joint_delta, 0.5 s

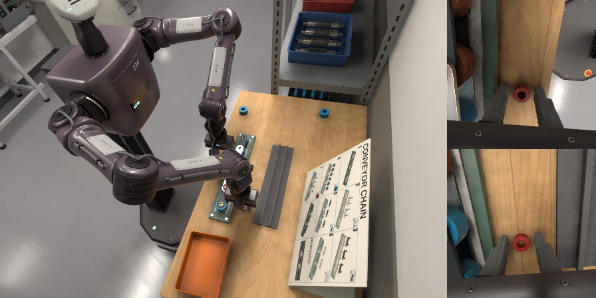R joints 97 26 -127 84 -56 9 59, 525 -166 13, 0 0 -100, 100 0 0, 34. L joints 98 12 -125 107 -56 -2 92, 377 37 13, 0 0 -100, -100 0 0, 34. Torso joints 798. Base. Camera 692 -545 944, -28 53 -80, 94 31 -12

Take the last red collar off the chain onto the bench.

R577533526598445514545500 L567518558524445570512500 T502 B500500500
